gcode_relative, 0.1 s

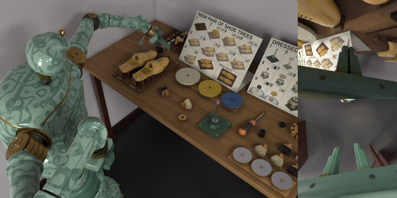R 325 -248 1118, 0 0 -100, 21 98 -1, 30. L 447 708 947, 70 1 -71, -2 100 -2, 2. Base. Camera 592 -751 1982, -13 70 -71, 99 13 -6

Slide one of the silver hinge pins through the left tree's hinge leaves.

T2 G91 G1 X-8.8 Y-2.6 Z4.1 A-1.7 B2.7 C4.1 S0.0
